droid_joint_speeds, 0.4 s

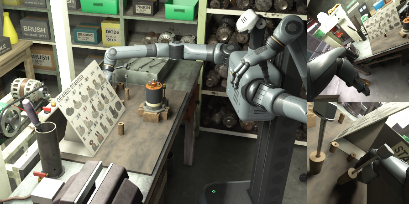R joints 77 46 -64 38 119 -69 -61, 738 -275 836, 1 5 -100, 48 88 5, 0, tips 16 35 123, 24 55 125, 6 44 74, -13 40 65. L joints -66 83 136 114 125 -115 25, 208 422 1249, 0 1 -100, -100 0 0, 96, tips 17 13 122, 29 -106 123, 6 -107 125, -18 -107 121. Torso joints 514. Base. Camera 634 1584 1848, -7 -87 -49, -100 8 -1

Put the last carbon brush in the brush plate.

[0.08, 0.06, -0.09, 0.06, 0.08, -0.02, 0.05, 1.00, 0.002, 0.003, -0.002, 0.000, -0.003, -0.002, 0.000, 0.000, -0.006, 0.000, 0.000, -0.006, 0.01, -0.02, -0.01, 0.01, 0.01, 0.01, 0.00, 0.00, 0.000, 0.000, 0.000, 0.000, 0.000, 0.000, 0.000, 0.000, 0.000, 0.000, 0.000, 0.000, 0.004, 0.000, 0.000, 0.000]
